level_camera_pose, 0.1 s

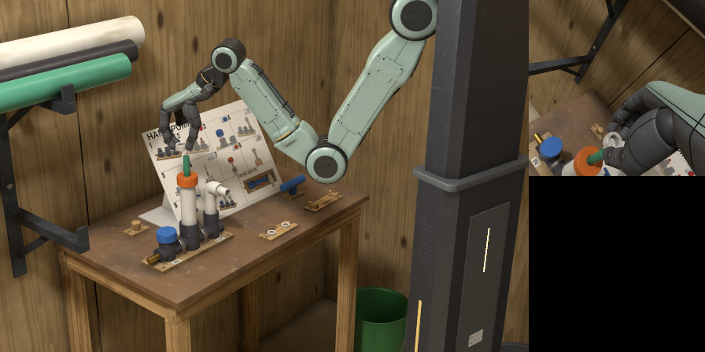R -207 717 1868, -1 100 1, -93 -1 38, 21, tips 20 36 148, 31 76 150, 8 76 149, -14 51 67. Base. Camera 1801, 0 40 92, 100 0 0
R448679717499600501407499538021t500500500i500500500m500500500r500500500 B500500500

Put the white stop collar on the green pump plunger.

R450680717500600500406500535006t501512497i499493498m501494498
